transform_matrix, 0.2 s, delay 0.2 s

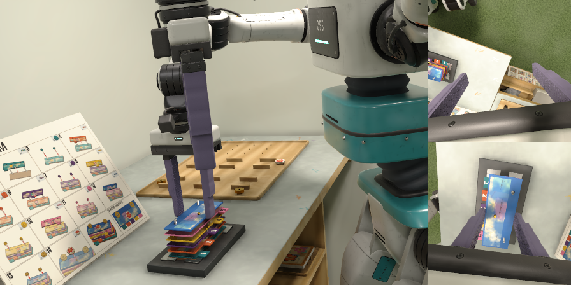R 447 83 87, 0 0 -100, 88 -48 0, 57. L 426 397 290, 0 0 -100, 0 100 0, 128. Base. Camera 447 1102 462, -5 -97 -23, -99 8 -11
right matrix: 0.478 0.878 0.000 0.447 0.878 -0.478 0.004 0.083 0.003 -0.002 -1.000 0.087; gripper: 0.057
left matrix: -1.000 -0.001 0.000 0.426 -0.001 1.000 0.000 0.397 0.000 0.000 -1.000 0.290; gripper: 0.128
base: 0.000 0.000 0.000

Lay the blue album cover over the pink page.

right matrix: 0.478 0.879 0.000 0.447 0.879 -0.478 -0.004 0.083 -0.003 0.002 -1.000 0.087; gripper: 0.072
